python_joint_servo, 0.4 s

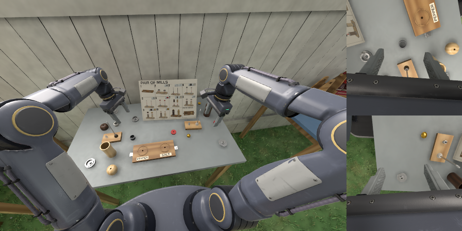R joints 4 5 8 97 -15 80 89, 395 -255 274, -2 10 -99, 99 13 0, 74. L joints -12 31 -11 72 -2 83 68, 514 191 237, -10 -20 -97, -90 43 0, 76. Torso joints 523. Base. Camera 51 -12 697, 67 -11 -73, -15 -99 0
right.servo_j([0.075, 0.094, 0.141, 1.684, -0.264, 1.402, 1.556])
right.gripper.move(0.074)
left.servo_j([-0.206, 0.542, -0.188, 1.265, -0.043, 1.451, 1.189])
left.gripper.move(0.076)
torso.move(0.523)
base.move(0.000, 0.000, 0.000)

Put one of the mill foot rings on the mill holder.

right.servo_j([0.290, 0.248, 0.023, 1.604, -0.029, 1.299, 1.272])
right.gripper.move(0.036)
left.servo_j([-0.033, 0.802, -0.181, 0.987, 0.157, 1.444, 1.256])
